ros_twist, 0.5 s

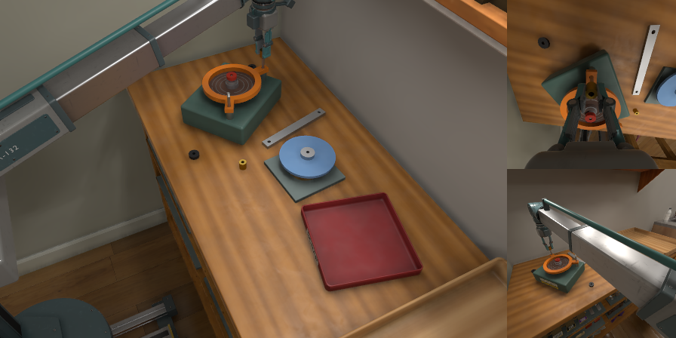R 927 225 178, 0 0 -100, 23 -97 0, 18. Base. Camera 419 -774 916, 28 60 -75, 90 -44 -1

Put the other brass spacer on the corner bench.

twist: {linear: {x: -0.146, y: 0.095, z: 0.014}, angular: {x: 0.00, y: 0.00, z: 0.00}}
gripper: {position: 0.000}
cmd_vel: {linear: {x: 0.000, y: 0.000}, angular: {z: 0.000}}
